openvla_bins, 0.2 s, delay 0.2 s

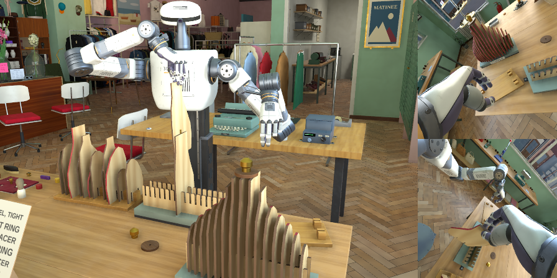R -121 -220 1435, 1 96 27, 94 7 -32, 1, tips 16 40 124, 21 57 123, 4 55 122, -10 40 67, -22 39 60. L 199 8 1304, 1 97 26, 10 -26 96, 23, tips 15 -28 124, 23 -66 126, 6 -66 125, -10 -40 66, -21 -39 59. Base. Camera 637, -1 -97 -26

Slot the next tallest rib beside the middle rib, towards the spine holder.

150 135 116 128 129 128 0 128 128 128 128 128 128 128 128 128 128 128 128 128 128 128 128 128 128 128 128 128 61 128 128 128 128 128 128 128 128 128 128 128 128 128 128 128 128 128 128
